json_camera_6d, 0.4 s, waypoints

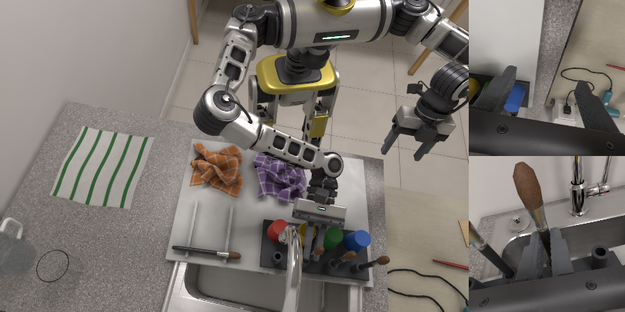R 176 225 694, -20 97 -11, -98 -19 6, 10. L 419 -10 761, -9 67 74, 98 19 -6, 72. Base. Camera 1011, 3 -46 -89
{"right": {"position": [0.176, 0.225, 0.694], "rotation": [-0.036, -0.120, -0.992, -0.980, -0.190, 0.058], "gripper": 0.010}, "left": {"position": [0.419, -0.010, 0.761], "rotation": [0.184, -0.717, 0.673, 0.979, 0.193, -0.062], "gripper": 0.072}, "base": [0.000, 0.000, 0.000]}

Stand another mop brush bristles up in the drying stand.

{"right": {"position": [0.176, 0.225, 0.694], "rotation": [-0.039, -0.121, -0.992, -0.978, -0.197, 0.062], "gripper": 0.032}, "left": {"position": [0.419, -0.010, 0.761], "rotation": [0.184, -0.716, 0.673, 0.979, 0.193, -0.062], "gripper": 0.072}, "base": [0.000, 0.000, 0.000]}
